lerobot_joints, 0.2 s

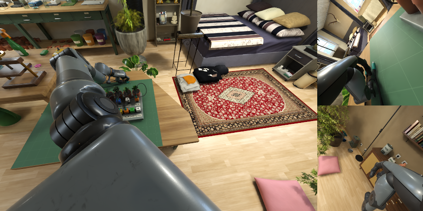R joints 135 94 -131 121 -90 106 -40, 391 -338 298, -1 0 -100, -20 -98 0, 28, tips 17 16 108, 27 77 109, 6 44 75, -13 40 67. L joints 32 88 -105 54 46 39 39, 407 744 5, 15 23 -96, -95 31 -7, 7, tips 17 -30 107, 25 -63 109, 6 -43 75, -13 -40 66. Torso joints 617. Base. Head 43 54. Camera 104 50 622, 42 40 -81, 68 -73 0
{"right_j1.pos": 134.9, "right_j2.pos": 94.2, "right_j3.pos": -130.8, "right_j4.pos": 121.4, "right_j5.pos": -90.3, "right_j6.pos": 106.2, "right_j7.pos": -40.2, "right_grip.pos": 29, "right_thumb_x.pos": 17.4, "right_thumb_y.pos": 16.3, "right_thumb_z.pos": 107.9, "right_index_x.pos": 26.7, "right_index_y.pos": 76.8, "right_index_z.pos": 108.7, "right_middle_x.pos": 5.6, "right_middle_y.pos": 44.0, "right_middle_z.pos": 74.8, "right_ring_x.pos": -13.1, "right_ring_y.pos": 40.1, "right_ring_z.pos": 66.7, "left_j1.pos": 31.6, "left_j2.pos": 88.1, "left_j3.pos": -104.5, "left_j4.pos": 53.9, "left_j5.pos": 46.5, "left_j6.pos": 39.3, "left_j7.pos": 38.7, "left_grip.pos": 7, "left_thumb_x.pos": 17.1, "left_thumb_y.pos": -30.0, "left_thumb_z.pos": 107.5, "left_index_x.pos": 25.4, "left_index_y.pos": -62.9, "left_index_z.pos": 108.8, "left_middle_x.pos": 5.6, "left_middle_y.pos": -43.4, "left_middle_z.pos": 74.8, "left_ring_x.pos": -13.1, "left_ring_y.pos": -40.4, "left_ring_z.pos": 66.4, "t1.pos": 617.4, "forward.pos": 0.0, "left.pos": 0.0, "turn_left.pos": 0.0, "pan.pos": 43.1, "tilt.pos": 54.5}

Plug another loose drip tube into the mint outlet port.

{"right_j1.pos": 134.9, "right_j2.pos": 94.1, "right_j3.pos": -130.8, "right_j4.pos": 121.4, "right_j5.pos": -90.2, "right_j6.pos": 106.2, "right_j7.pos": -40.2, "right_grip.pos": 29, "right_thumb_x.pos": 17.5, "right_thumb_y.pos": 16.3, "right_thumb_z.pos": 108.2, "right_index_x.pos": 26.4, "right_index_y.pos": 76.8, "right_index_z.pos": 108.4, "right_middle_x.pos": 5.6, "right_middle_y.pos": 43.9, "right_middle_z.pos": 74.6, "right_ring_x.pos": -13.4, "right_ring_y.pos": 39.6, "right_ring_z.pos": 66.8, "left_j1.pos": 31.4, "left_j2.pos": 87.5, "left_j3.pos": -104.5, "left_j4.pos": 53.3, "left_j5.pos": 46.6, "left_j6.pos": 39.3, "left_j7.pos": 38.6, "left_grip.pos": 7, "left_thumb_x.pos": 17.1, "left_thumb_y.pos": -30.4, "left_thumb_z.pos": 107.5, "left_index_x.pos": 25.3, "left_index_y.pos": -62.8, "left_index_z.pos": 108.8, "left_middle_x.pos": 5.6, "left_middle_y.pos": -43.5, "left_middle_z.pos": 74.6, "left_ring_x.pos": -13.4, "left_ring_y.pos": -40.8, "left_ring_z.pos": 66.1, "t1.pos": 617.4, "forward.pos": 0.1, "left.pos": 0.0, "turn_left.pos": 0.0, "pan.pos": 43.1, "tilt.pos": 54.5}
